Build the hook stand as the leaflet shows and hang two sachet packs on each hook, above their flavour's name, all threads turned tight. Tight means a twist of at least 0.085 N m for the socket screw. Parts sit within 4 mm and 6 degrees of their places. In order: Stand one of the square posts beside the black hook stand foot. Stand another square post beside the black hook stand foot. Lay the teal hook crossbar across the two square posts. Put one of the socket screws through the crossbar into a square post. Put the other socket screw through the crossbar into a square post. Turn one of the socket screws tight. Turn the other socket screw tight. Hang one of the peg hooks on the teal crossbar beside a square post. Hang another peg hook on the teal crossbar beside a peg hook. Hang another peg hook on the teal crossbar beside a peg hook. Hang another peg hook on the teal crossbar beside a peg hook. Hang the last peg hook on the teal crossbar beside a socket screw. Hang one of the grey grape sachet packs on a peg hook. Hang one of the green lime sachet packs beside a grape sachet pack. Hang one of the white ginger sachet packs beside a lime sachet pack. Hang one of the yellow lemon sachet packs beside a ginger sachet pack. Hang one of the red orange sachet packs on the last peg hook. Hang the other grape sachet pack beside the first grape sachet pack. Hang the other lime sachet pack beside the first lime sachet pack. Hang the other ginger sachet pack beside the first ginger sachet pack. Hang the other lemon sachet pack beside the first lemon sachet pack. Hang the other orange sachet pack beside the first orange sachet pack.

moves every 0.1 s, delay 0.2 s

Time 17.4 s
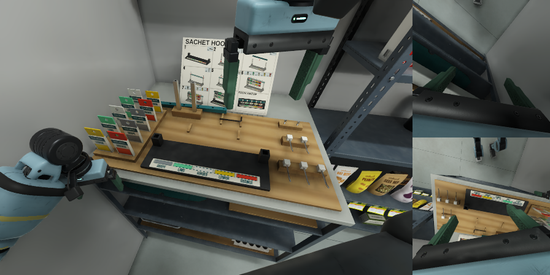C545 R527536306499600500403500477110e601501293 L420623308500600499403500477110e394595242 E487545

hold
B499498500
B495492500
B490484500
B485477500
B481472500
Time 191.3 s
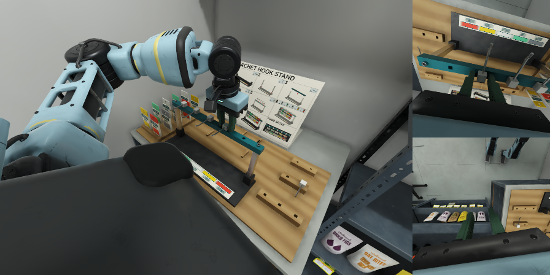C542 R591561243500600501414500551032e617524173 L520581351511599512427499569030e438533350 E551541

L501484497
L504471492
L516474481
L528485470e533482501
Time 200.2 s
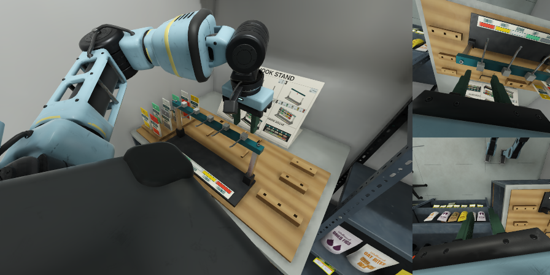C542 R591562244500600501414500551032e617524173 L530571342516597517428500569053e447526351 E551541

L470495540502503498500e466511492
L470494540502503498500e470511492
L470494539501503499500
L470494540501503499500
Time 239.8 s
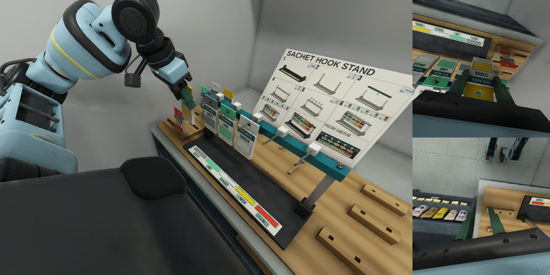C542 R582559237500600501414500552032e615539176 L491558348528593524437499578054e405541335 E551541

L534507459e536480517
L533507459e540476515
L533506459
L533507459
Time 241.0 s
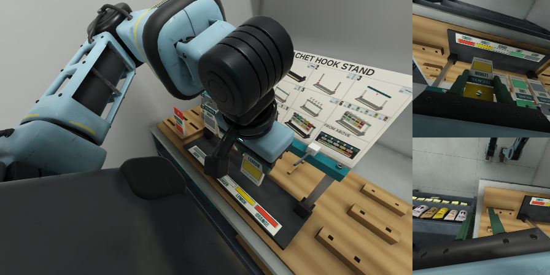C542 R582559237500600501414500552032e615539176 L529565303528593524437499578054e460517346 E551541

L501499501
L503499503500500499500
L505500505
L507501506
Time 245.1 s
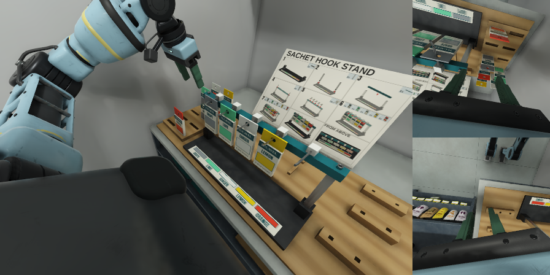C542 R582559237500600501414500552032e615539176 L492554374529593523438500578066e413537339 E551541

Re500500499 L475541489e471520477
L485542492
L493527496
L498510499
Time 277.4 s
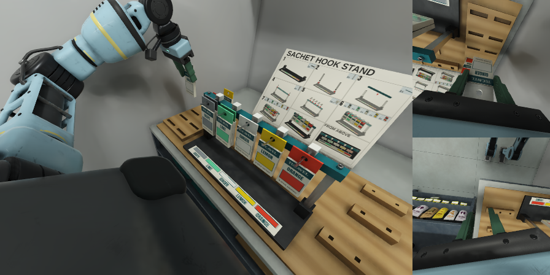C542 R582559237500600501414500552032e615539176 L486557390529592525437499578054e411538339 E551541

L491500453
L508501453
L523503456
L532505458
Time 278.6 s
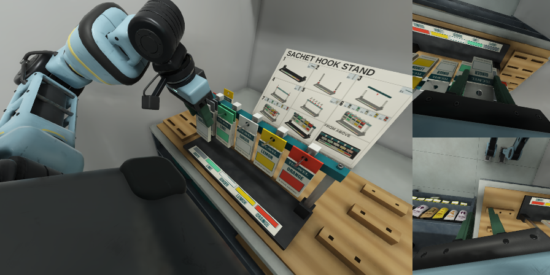C542 R582559237500600501414500552032e615539176 L503562334529593524437500578054e417536341 E551541

L529503470
L520502481
L509501492
hold
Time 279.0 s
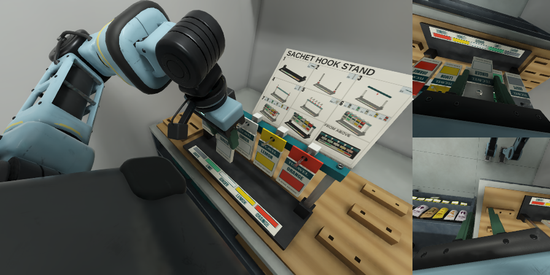C542 R582559237500600501414500552032e615539176 L516565319529593524437500578054e437527347 E551541

hold
hold
L501499501
L502499502
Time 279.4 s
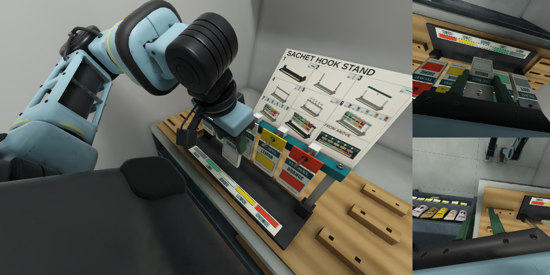C542 R582559237500600501414500552032e615539176 L519565317529593524437500578054e440526347 E551541

L504500504
L507501506
L509502507
L509502507
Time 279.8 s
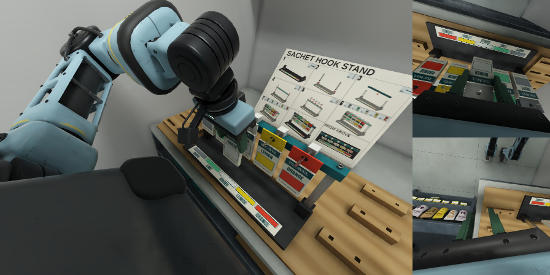C542 R582559237500600501414500552032e615539176 L519565318529593524437500578054e441526348 E551541

L509503507
L509503507e504498500
L507502505
L504501502
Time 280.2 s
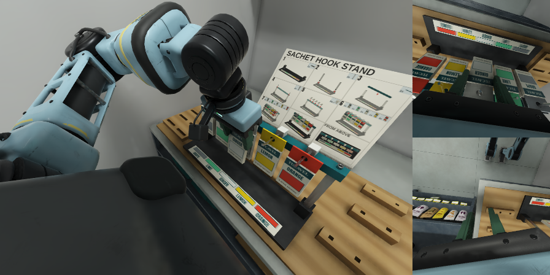C542 R582559237500600501414500552032e615539176 L523566321529593523437500578054e443527348 E551541

hold
hold
L500500500
hold
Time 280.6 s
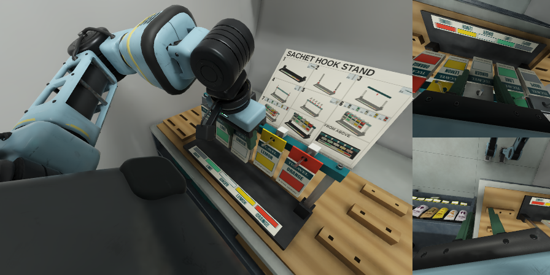C542 R582559237500600501414500552032e615539176 L525567322529593524437500578054e444527348 E551541

L500500500500500500510
L500500500500500500505
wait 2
L500498500
L500487500
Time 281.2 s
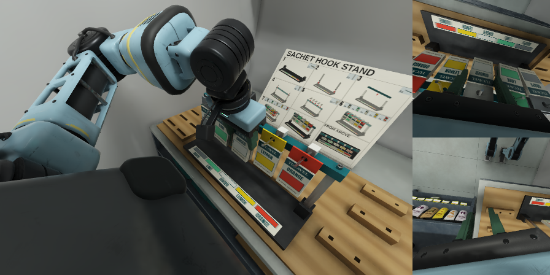C542 R582559237500600501414500552032e615539176 L525567322529593524437500578059e444527348 E551541

L500474500
L500462500
L499456502
L492463515
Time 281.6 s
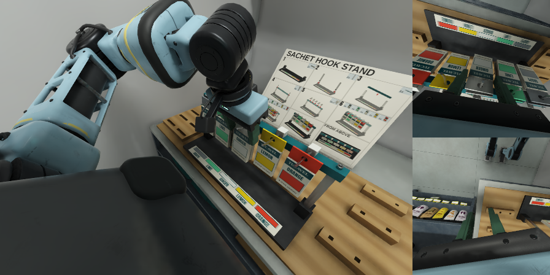C542 R582559237500600501414500552032e615539176 L525562322529593524437500578059e444525348 E551541

L483475529e477500496
L476490540e465512497
L473501546e463518496
L473506548
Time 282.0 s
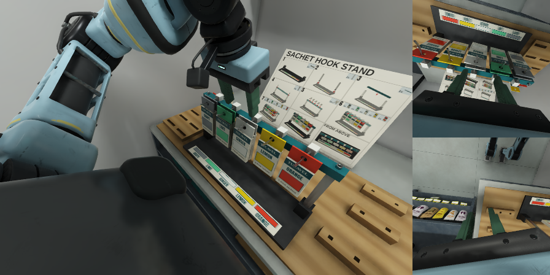C542 R582559237500600501414500552032e615539176 L522546328529593523437500578059e440521346 E551541

L474506547
L474505547
L473505548
L473506548
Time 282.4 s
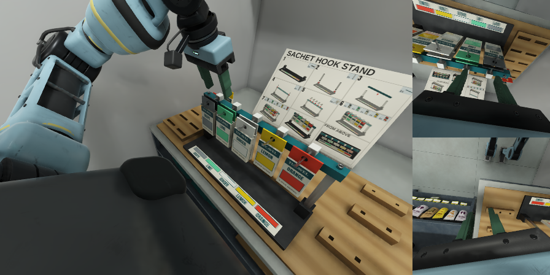C542 R582559237500600501414500552032e615539176 L510547349529593523437501578059e425529344 E551541

L476507548501500500507
L487509549
L501513550
L518517545e520494508
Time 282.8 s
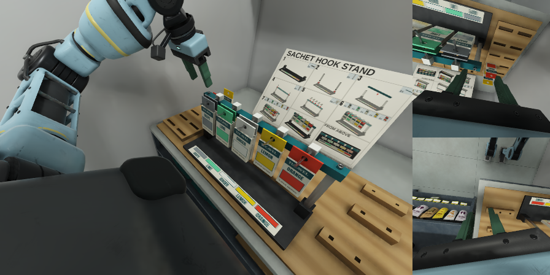C542 R582559237500600501414500552032e615539176 L499550369530593523437500578066e417535341 E551541

L531519540500500500500
L537518536
L539519535
L540519535
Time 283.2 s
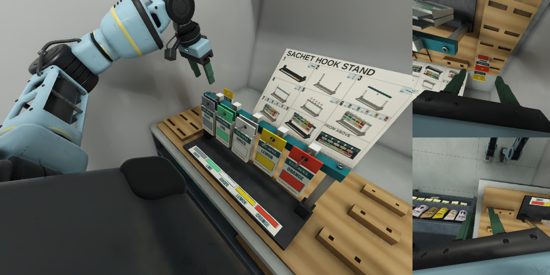C542 R582559237500600501414500552032e615539176 L504557389529593523438500578066e424534344 E551541

L539521534e546496508
L532529527
L523534518
L513525508
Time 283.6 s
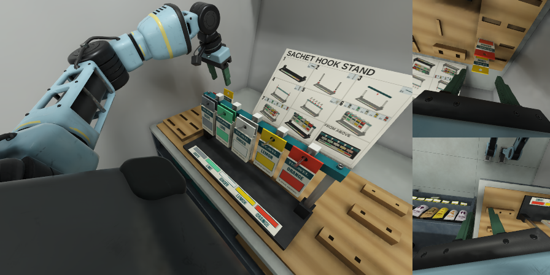C542 R582559237500600501414500552032e615539176 L520566405529593523438501578066e443532349 E551541

hold
hold
hold
hold
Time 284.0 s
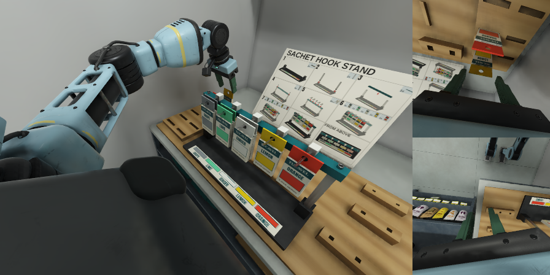C542 R582558237500600501414500552032e615539176 L526575410529593523437500578066e450535350 E551541

L500500501
L500508501
L501522500
L500531500
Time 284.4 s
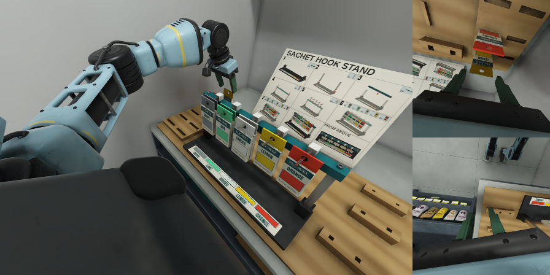C542 R582558237500600501414500552032e615539176 L526575410529593524437500578066e449535350 E551541

L500532500
L500524500
L500512499
L500503500
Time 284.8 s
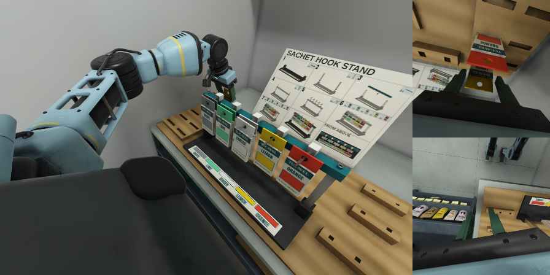C542 R582558237500600501414500552032e615539176 L526586410529593524437500578066e449539350 E551541

L500501500
hold
L500500500500500500460
L500500500500500500460
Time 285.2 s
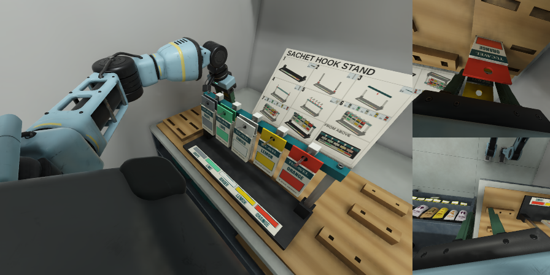C542 R582558237500600501414500552032e615539176 L526589410529593524437500578066e448541350 E551541

L500500500500500500460
L500500500500500501490
L500500500500500501490
L500500500500500500490
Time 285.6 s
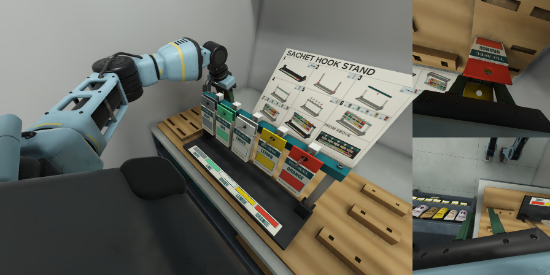C542 R582558237500600501414500552032e615539176 L526589410529593524437500578054e448541350 E551541

hold
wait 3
L500494500
L500485500
L500471500e503487500
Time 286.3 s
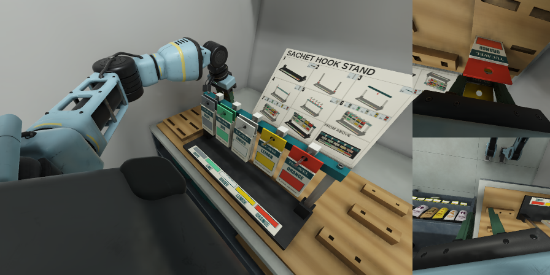C542 R582558237500600501414500552032e615539176 L526589410529593524437500578054e449541350 E551541

L500460499e504483499
L500452499e506482498
L499450499e506480497
L494454495
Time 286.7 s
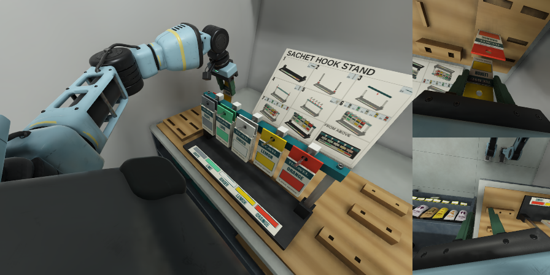C542 R582559237500600501414500552032e615539176 L526576410529593524438500578054e449537350 E551541

L486461489
L474476480
L463493472
L458500468
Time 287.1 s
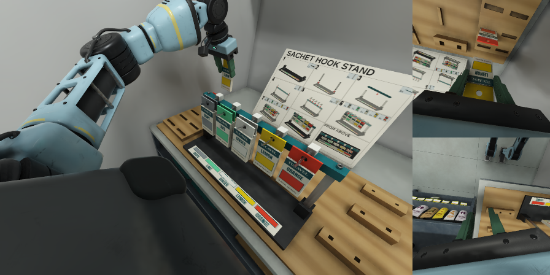C542 R582559237500600501414500552032e615539176 L522557406529593524437500578054e448529349 E551541

L458501467
L459501467
L459501467
L459501467
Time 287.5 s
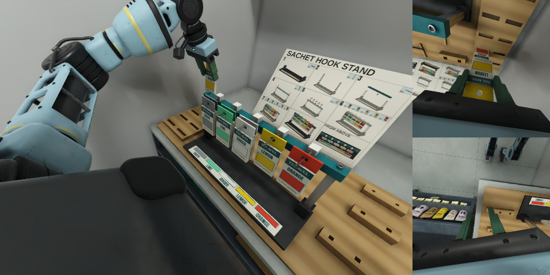C542 R582559237500600501414500552032e615539176 L504557392529593524437499578054e428533346 E551541

L459501467
L459501466
L463501465
L481501461
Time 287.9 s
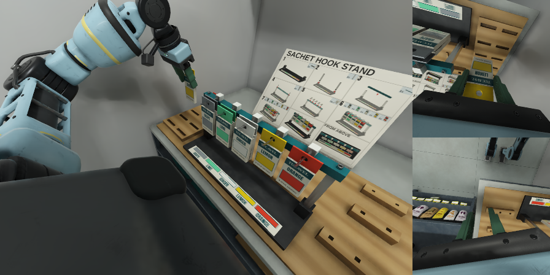C542 R582559237500600501414500552032e615539176 L487557378529592524437500578054e410539338 E551541

L501501456e491506494
L519502456e504500504
L529504458
L534506458
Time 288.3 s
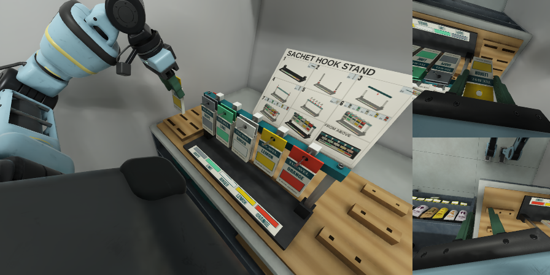C542 R582558237500600501414500552032e615538176 L481556361529593524437500578054e400543331 E551541

L534508459
L533507459e526485515
L533507459e529482516
L533507459e536480517
